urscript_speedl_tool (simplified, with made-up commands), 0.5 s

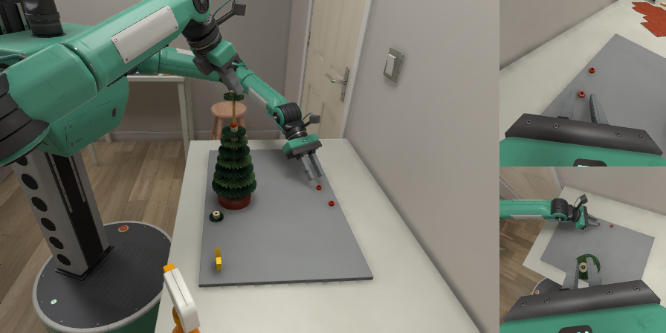R -30 247 717, 42 85 31, 60 0 -80, 16. L 212 540 792, 40 64 -65, -85 0 -52, 27. Base. Camera 591, 1 55 84, 100 -2 0

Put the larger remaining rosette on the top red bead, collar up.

right: speedl(in_tool([-0.062, -0.001, 0.099, 0.00, 0.00, 0.00]), a=5)
right: rq_move(218)
left: speedl(in_tool([-0.002, 0.000, 0.057, 0.00, -0.01, 0.00]), a=5)
left: rq_move(206)
set_base([0.000, 0.000, 0.000])
